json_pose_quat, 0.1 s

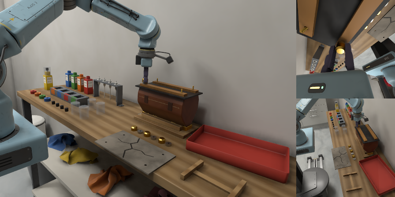R 589 -92 186, 1 1 -100, -72 -70 -1, 24. Base. Camera -26 -654 350, 72 63 -28, 67 -74 5
{"arm": {"position": [0.589, -0.092, 0.186], "rotation": [0.005, -0.921, 0.389, -0.002], "gripper": 0.024}, "base": [0.000, 0.000, 0.000]}

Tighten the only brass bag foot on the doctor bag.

{"arm": {"position": [0.589, -0.093, 0.184], "rotation": [0.005, -0.925, 0.379, 0.001], "gripper": 0.000}}
